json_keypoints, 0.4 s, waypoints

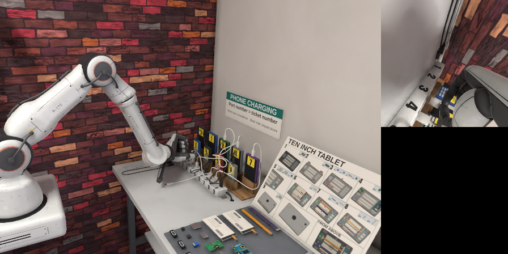R 801 200 77, 96 -8 -25, 8 100 -3, 0, tips 24 58 155, 27 75 157, 9 64 89, -14 61 79, -31 59 72. Base. Camera 134 -944 662, 46 83 -32, 88 -48 3
{"arm": {"points": [685.6, 209.9, 107.9, 800.6, 190.5, 77.6, 802.1, 210.4, 77.1], "thumb": [24.1, 57.9, 155.5], "index": [26.8, 75.3, 156.7], "middle": [9.4, 64.4, 88.7], "ring": [-14.2, 60.8, 79.5], "little": [-31.1, 59.5, 72.4]}, "base": [0.0, 0.0, 0.000]}

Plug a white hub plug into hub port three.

{"arm": {"points": [684.9, 209.5, 105.8, 799.7, 189.6, 75.1, 801.2, 210.1, 74.6], "thumb": [26.0, 70.2, 148.9], "index": [29.0, 63.8, 150.2], "middle": [9.4, 64.5, 88.7], "ring": [-14.4, 61.1, 79.0], "little": [-30.4, 59.2, 72.5]}}
